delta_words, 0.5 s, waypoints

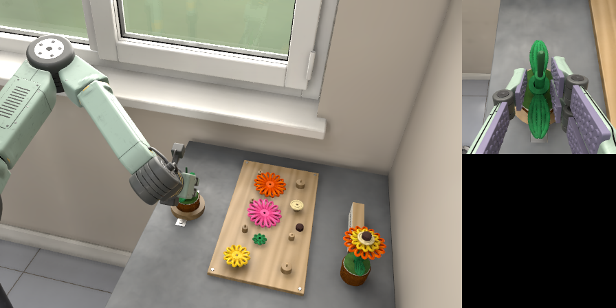R -79 742 774, 17 70 69, 97 -1 -23, 25. Base. Camera 822, 2 64 77, 100 -4 0

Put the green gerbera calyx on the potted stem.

R up 9 tipaway 0 open 11 B500500500
